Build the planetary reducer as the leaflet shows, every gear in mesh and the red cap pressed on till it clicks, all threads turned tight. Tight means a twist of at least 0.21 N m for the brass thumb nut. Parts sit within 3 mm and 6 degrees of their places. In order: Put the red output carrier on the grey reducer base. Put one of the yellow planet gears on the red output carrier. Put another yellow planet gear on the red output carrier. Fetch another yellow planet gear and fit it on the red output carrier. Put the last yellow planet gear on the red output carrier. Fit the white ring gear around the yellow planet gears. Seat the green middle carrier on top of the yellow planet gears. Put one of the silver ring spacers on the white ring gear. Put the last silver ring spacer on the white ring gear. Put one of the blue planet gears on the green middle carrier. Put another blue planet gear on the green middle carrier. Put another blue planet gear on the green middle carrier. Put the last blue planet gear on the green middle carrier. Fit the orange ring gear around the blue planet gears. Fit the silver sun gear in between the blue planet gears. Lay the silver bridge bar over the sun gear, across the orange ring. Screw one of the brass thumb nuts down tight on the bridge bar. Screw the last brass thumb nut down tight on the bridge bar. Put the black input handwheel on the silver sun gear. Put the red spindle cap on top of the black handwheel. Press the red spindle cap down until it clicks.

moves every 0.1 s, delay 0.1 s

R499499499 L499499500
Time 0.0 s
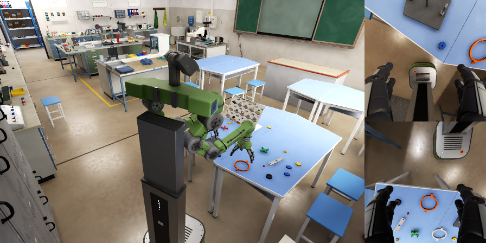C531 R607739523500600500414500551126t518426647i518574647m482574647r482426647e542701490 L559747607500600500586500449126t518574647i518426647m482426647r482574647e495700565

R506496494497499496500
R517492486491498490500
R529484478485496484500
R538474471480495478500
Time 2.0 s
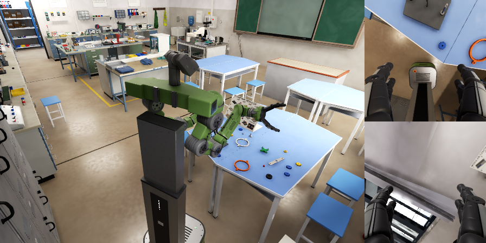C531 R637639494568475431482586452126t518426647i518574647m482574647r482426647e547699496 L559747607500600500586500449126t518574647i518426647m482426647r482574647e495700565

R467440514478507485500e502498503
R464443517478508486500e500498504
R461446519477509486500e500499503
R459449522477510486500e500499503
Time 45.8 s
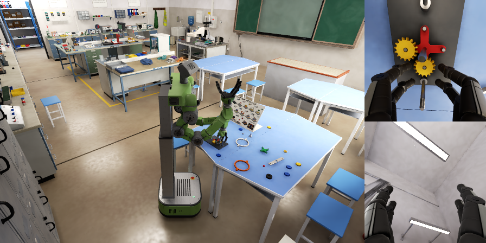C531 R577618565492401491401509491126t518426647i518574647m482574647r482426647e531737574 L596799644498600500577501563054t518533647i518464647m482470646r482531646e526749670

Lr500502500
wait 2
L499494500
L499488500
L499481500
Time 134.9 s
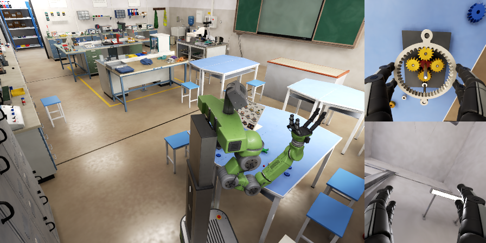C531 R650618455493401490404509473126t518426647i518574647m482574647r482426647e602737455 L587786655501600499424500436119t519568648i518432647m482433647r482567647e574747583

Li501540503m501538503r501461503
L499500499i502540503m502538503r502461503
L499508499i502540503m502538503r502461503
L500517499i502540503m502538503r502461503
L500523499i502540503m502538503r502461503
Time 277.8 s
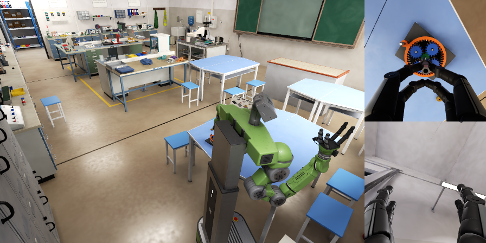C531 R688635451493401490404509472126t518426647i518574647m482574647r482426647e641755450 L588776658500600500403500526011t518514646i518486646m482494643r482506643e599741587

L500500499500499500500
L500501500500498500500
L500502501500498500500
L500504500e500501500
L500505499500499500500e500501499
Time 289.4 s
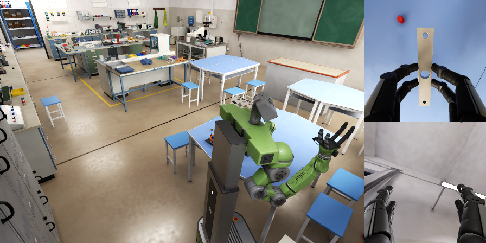C531 R688635451493401490404509472126t518426647i518574647m482574647r482426647e641755450 L683789606501600500425501566022t519518646i518480646m482481646r482518646e626752561

L454488534500478501500
L454488534500478501500
L454488533500478501500
L454488533501477501500
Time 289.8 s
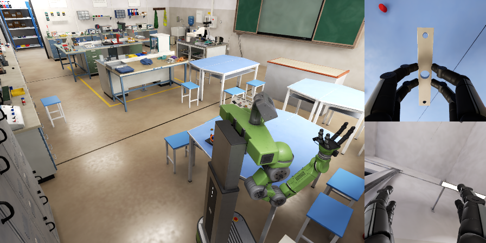C531 R688635451493401490404509472126t518426647i518574647m482574647r482426647e642755450 L665784620501600499409501541022t519518646i518480646m482481646r482518646e620749563

L454488533501477501500
L454487534500477501500
Re500501500 L455487533500477501500e492482516
L455488533501478501500
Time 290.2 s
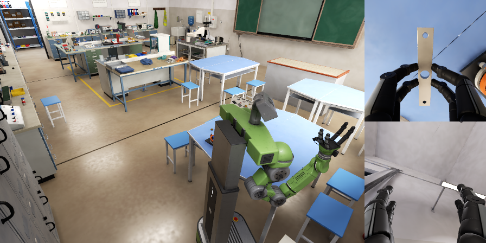C531 R688635451493401490404509472126t518426647i518574647m482574647r482426647e642755450 L646779634501600499400501509022t519518646i518480646m482481646r482518646e616744569

L454488532501478501500
L453489531501479501500
L450491524501480501500
L446493516501480500500
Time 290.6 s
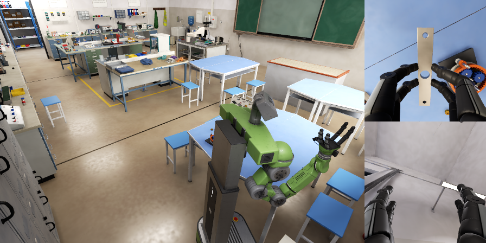C531 R689635451493401490404509472126t518426647i518574647m482574647r482426647e642755450 L627775648500600499403500477022t519518646i518480646m482481646r482518646e612739577

L444496508501481500500
L444498503501483501500
L444502502500485501500
L447505504500486501500
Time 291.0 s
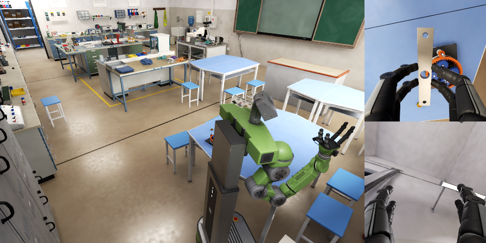C531 R688635451493401490404509472126t518426647i518574647m482574647r482426647e642755450 L604773653501600500413500452022t519518646i518480646m482481646r482518646e605738581

L462510505501489501500
L478513504501493501500
L491510501
L498503499
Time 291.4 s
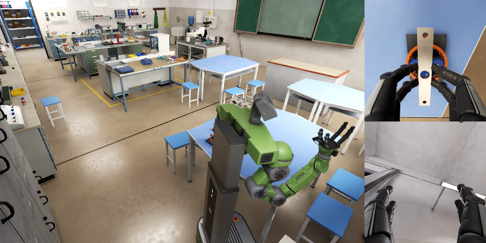C531 R688635451493401490404509472126t518426647i518574647m482574647r482426647e642755450 L587778655500600500421500438022t519518646i518480646m482481646r482518646e599742584

hold
hold
L500501498
L499504498
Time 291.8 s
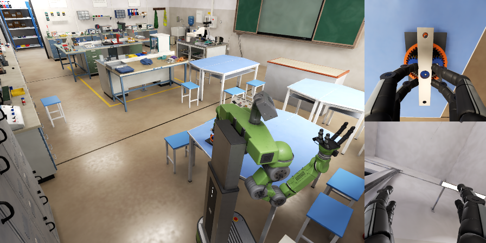C531 R688635451493401490404509472126t518426647i518574647m482574647r482426647e642755450 L587778655500600500422500438022t519518646i518480646m482481646r482518646e599743583

L499508498499499500500e500503499
L499512499e500503498
L500511499500500499500e500503498
L500508498e500503497
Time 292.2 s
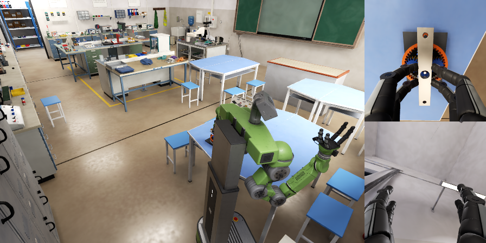C531 R688635451493401490404509472126t518426647i518574647m482574647r482426647e642755450 L587782654500600499422499437022t519518646i518480646m482481646r482518646e599744583

L500505498e501501498
L500505499e501501498
Le501501499
hold
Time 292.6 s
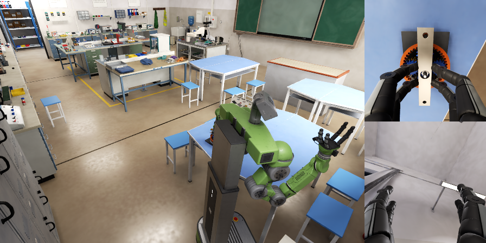C531 R688635451493401490404509472126t518426647i518574647m482574647r482426647e641755450 L587785654500600499422500437022t519518646i518480646m482481646r482518646e599745582

hold
hold
L500501498
L500504498
L500506499
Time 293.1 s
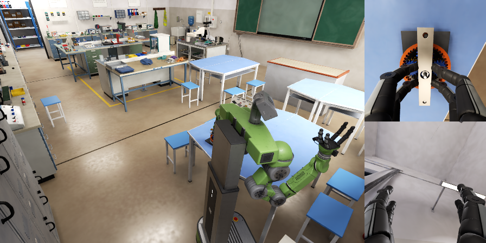C531 R688635451493401490404509472126t518426647i518574647m482574647r482426647e641755450 L587786654500600499422500437022t519518646i518480646m482481646r482518646e599745582

L500507499
L500508499
L500508499
hold
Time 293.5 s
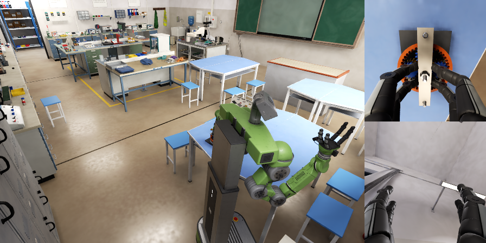C531 R688635451493401490404509472126t518426647i518574647m482574647r482426647e641755450 L587789654500600499422500437022t519518646i518480646m482481646r482518646e599747582

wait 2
L500500499t500483493i500524490m500525490r500475489
Lt500494498i500508497m500509497r500491497
Lt500501500i500499500m500499500r500501500
Lt500501500i500499500m500499500r500501500
Lt500502500i500499500m500499500r500501500
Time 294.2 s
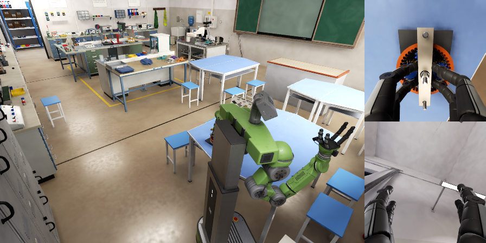C531 R688635451493401490404509472126t518426647i518574647m482574647r482426647e641755450 L587790654500600500422500437024t519519646i518479646m482479646r482520646e599748582

Lt500502500i500498500m500498500r500502500
Lt500505500i500496500m500496500r500505500
Lt500506500i500495500m500495500r500506500
Lt500506500
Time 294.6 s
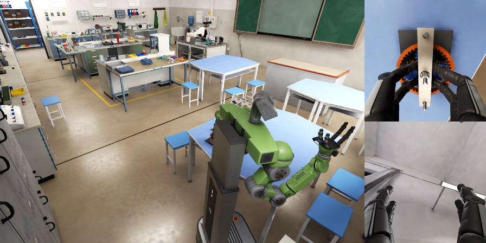C531 R688635451493401490404509472126t518426647i518574647m482574647r482426647e641755450 L587791654500600499422500437029t519522646i518477646m482477646r482522646e599748582

Lt500506501i500495501m500496501
Li500495501m500496501r500503501
Lt500500501m500496501r500503501
Lt500499500m500496501r500503501
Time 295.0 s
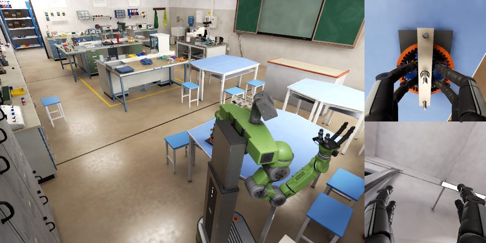C531 R688635451493401490404509472126t518426647i518574647m482574647r482426647e641755450 L587790654500600500422500437040t519528647i518473646m482475646r482526646e599748582

Li500502500m500501500r500499500
Lt500495498i500509498m500508498r500493498
Lt500493498i500511497m500510497r500490497
Li500508498m500508498r500492498
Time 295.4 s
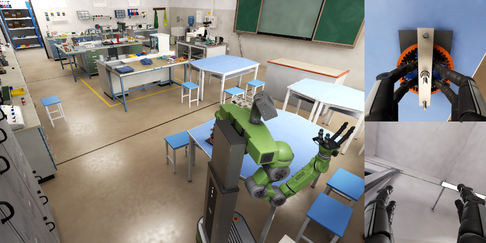C531 R688635451493401490404509472126t518426647i518574647m482574647r482426647e641755450 L587790654500600499422500437032t519525646i518476646m482478645r482523645e599748582

Lt500504502i500495502m500494502r500506502
L499498499t500508502i500491502m500491502r500509502
L500494499t500508502i500491502m500490502r500509502
L500488499t500506501m500494501
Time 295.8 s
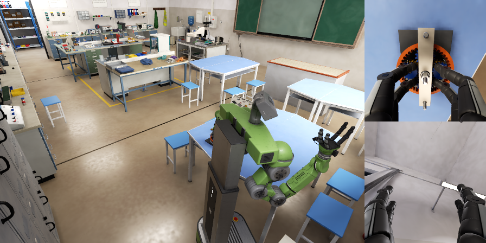C531 R688635451493401490404509472126t518426647i518574647m482574647r482426647e641755450 L587790654500600499422500437037t519527647i518474646m482474646r482526646e599748582

L500481499t500501500i500499500m500498500r500501500
L500477499t500499500i500501500m500501500
L500474499
L503473498t500498500r500499500
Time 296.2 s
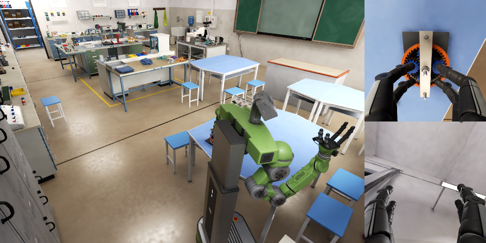C531 R688635451493401490404509472126t518426647i518574647m482574647r482426647e641755450 L587782654500600500422500437042t519529647i518471647m482471647r482529647e599744582

L517475494
L532480490500499500500
L544488490
Re500501500 L550495492e517494491
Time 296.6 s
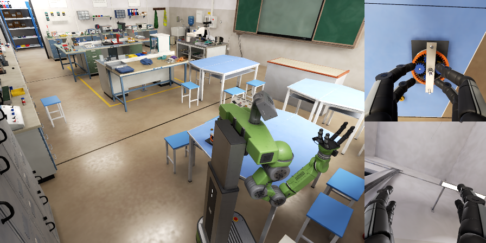C531 R688635451493401490404509472126t518426647i518574647m482574647r482426647e641755450 L596773652500600500423500437040t519528647i518472647m482471647r482528647e602738581

L553501493500499500500e517498495
L554502494e517502496
L553502494500499500500
L553502494
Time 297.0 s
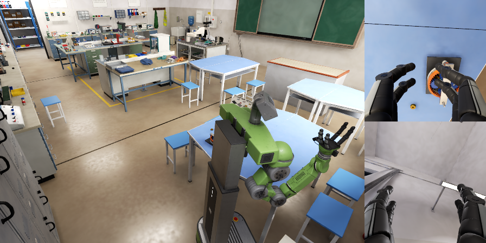C531 R688635451493401490404509472126t518426647i518574647m482574647r482426647e642755450 L618773649499600500423499436040t519528647i518472647m482471647r482528647e609737578

L553502494500499499500
L553502494e518501504
L553502494500499499500e518497504
L552502493500499499500e519495504
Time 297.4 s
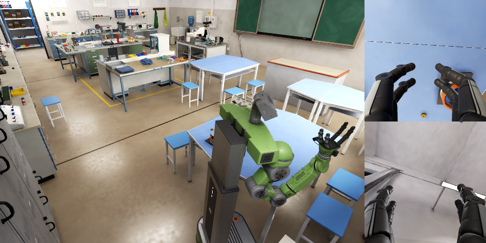C531 R688635451493401490404509472126t518426647i518574647m482574647r482426647e642755450 L641775647499600500424499435040t519528647i518472647m482471647r482528647e617738579

L552501494500499499500
L552502494500499499500
L553502494501499499500
L553502494501499499500
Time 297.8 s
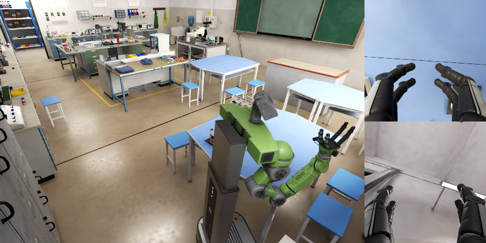C531 R688635451493401490404509472126t518426647i518574647m482574647r482426647e641755450 L664776645499600499425498434040t519528647i518472647m482472647r482528647e626737582

L553501494
L552501494500499499500
L552502493501498498500
L552504491
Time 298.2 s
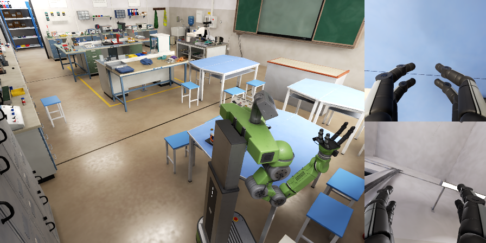C531 R688635451493401490404509472126t518426647i518574647m482574647r482426647e641755450 L686777643498600499426498432040t519528647i518472647m482472647r482528647e639737586

L550509487501499499500
L547512483
L546515481
L546516480501499498500
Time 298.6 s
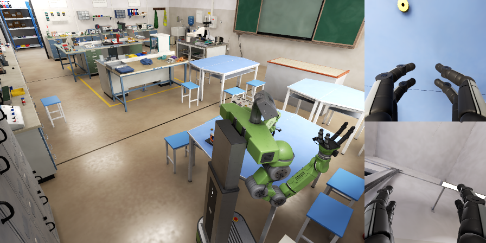C531 R689635451494401490404509472126t518426647i518574647m482574647r482426647e641755450 L708782637498600500427498431040t519528647i518472647m482472647r482528647e651738587

L546517480
L546517479500499498500
L546516479
L544516481501499499500
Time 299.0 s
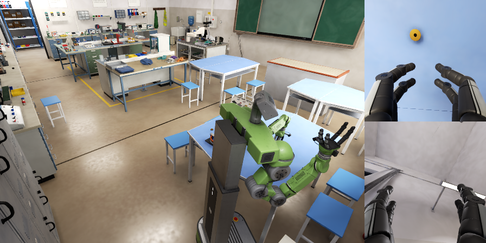C531 R688635451494401490404509472126t518426647i518574647m482574647r482426647e641755450 L728789628499600499428498430040t519528647i518472647m482472647r482528647e663735586

L535513485
L524508489
L512503495
L503500499500500498500
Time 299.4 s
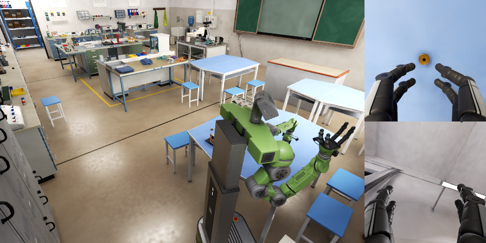C531 R689636451494401490404509472126t518426647i518574647m482574647r482426647e641755450 L741794622498600500429499430040t519528647i518472647m482472647r482528647e675723584

hold
hold
hold
hold
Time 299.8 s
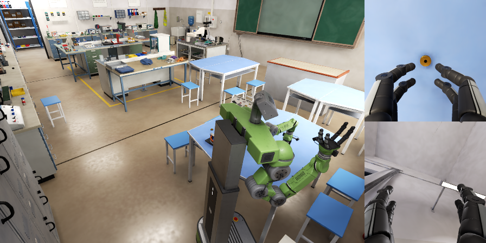C531 R688635451493401490404509472126t518426647i518574647m482574647r482426647e641755450 L742795623500600500429500430040t519528647i518472647m482472647r482528647e675722585

hold
L497498499
hold
hold
hold
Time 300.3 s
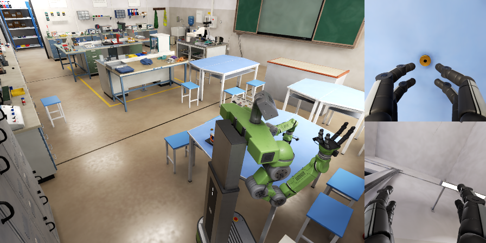C531 R688635451493401490404509472126t518426647i518574647m482574647r482426647e641755450 L741795623499600500429499430040t519528647i518472647m482472647r482528647e675723584

hold
L492495501
L485492504500499500500
L482492505500498500500
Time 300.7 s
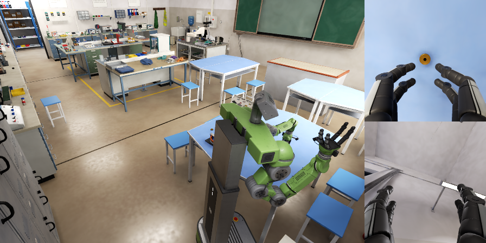C531 R689636451493401490404509472126t518426647i518574647m482574647r482426647e641755450 L740793623500600500429500430040t519528647i518472647m482472647r482528647e674725584

L484492504500498500500
L490495502
hold
hold
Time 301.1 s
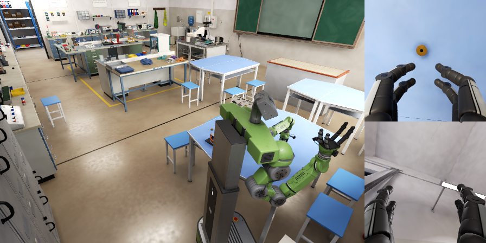C531 R688635451493401490404509472126t518426647i518574647m482574647r482426647e641755450 L735791625500600500430500428040t519528647i518472647m482472647r482528647e669732584

L499499499
hold
B503499500
B509495500
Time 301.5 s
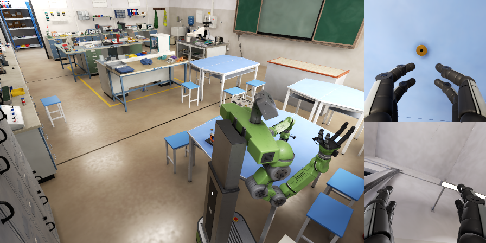C531 R689635451493401490404509472126t518426647i518574647m482574647r482426647e641755450 L735791625500600500430500428040t519528647i518472647m482472647r482528647e669731584

B513492500
B511493500
hold
hold
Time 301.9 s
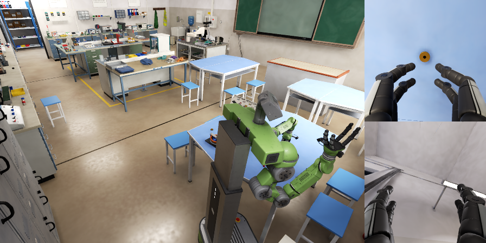C531 R695636449494401490404509472126t518426647i518574647m482574647r482426647e646755449 L740792623499600500430499428040t519528647i518472647m482472647r482528647e674731583

hold
hold
hold
hold
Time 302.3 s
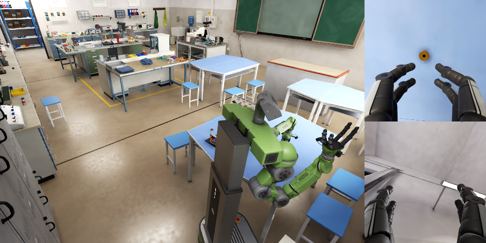C531 R692635450493401490404509472126t518426647i518574647m482574647r482426647e646755449 L739791624500600500431500428040t519528647i518472647m482472647r482528647e674731583

hold
hold
hold
hold
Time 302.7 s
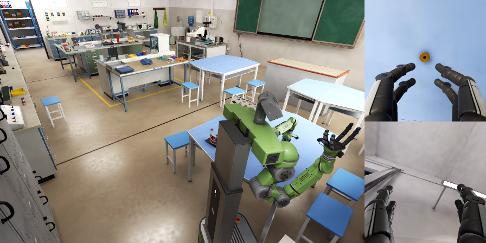C531 R694636449494401490404509472126t518426647i518574647m482574647r482426647e646755449 L740791623500600500430500428040t519528647i518472647m482472647r482528647e674731583

L502503498500501500500
L506508497500502499500
L505506497500502499500
hold
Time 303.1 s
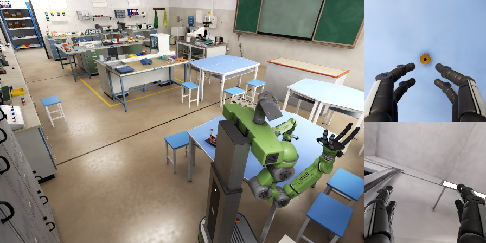C531 R693635449493401490404509472126t518426647i518574647m482574647r482426647e646755449 L741793623500600500429500429040t519528647i518472647m482472647r482528647e675730583

hold
hold
L498513499
L498526499501500501500
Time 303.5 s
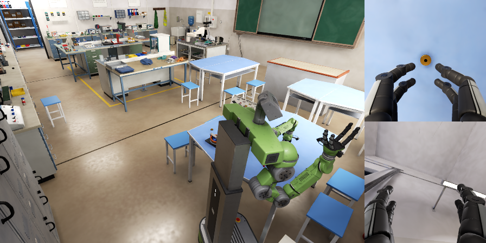C531 R693635449493401490404509472126t518426647i518574647m482574647r482426647e646755449 L742794623501600500429500430040t519528647i518472647m482472647r482528647e675730583

L499526499
L500517499
L499510499500500499500
L498505499
